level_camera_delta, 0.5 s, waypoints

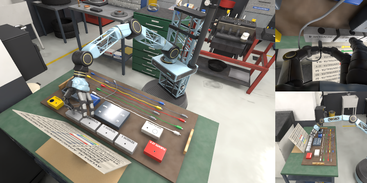R -310 630 511, -14 73 -67, 93 -13 -34, 5, tips 0 -16 158, 30 96 175, 0 12 160, -30 96 176. Base. Camera 704, 3 68 73, 100 -5 0

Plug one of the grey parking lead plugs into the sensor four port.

R500508498501500499495t500511493i500505497m500481487r500506497
